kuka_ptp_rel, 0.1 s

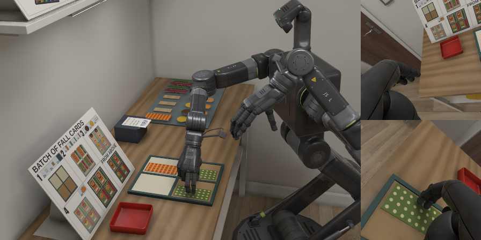R joints 86 -3 -91 71 74 -52 15, 488 197 837, -2 -4 -100, 45 89 -4, 65, tips 15 6 125, 24 87 126, 7 86 125, -10 40 66, -21 39 59. L joints 121 84 -64 110 94 -104 26, 361 423 1167, 0 0 -100, -100 0 0, 96, tips 15 12 123, 21 -106 124, 4 -106 125, -13 -107 122, -28 -104 102. Torso joints 235. Base. Camera 726 1359 1725, -15 -87 -47, -98 18 -3

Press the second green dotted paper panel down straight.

R: PTP_REL {A1 -0.50, A2 0.17, A3 -0.23, A4 0.00, A5 -0.39, A6 0.36, A7 -0.05}
R: GRIP(65.7)
L: PTP_REL {A1 -0.03, A2 0.05, A3 -0.02, A4 -0.04, A5 0.00, A6 0.04, A7 -0.08}
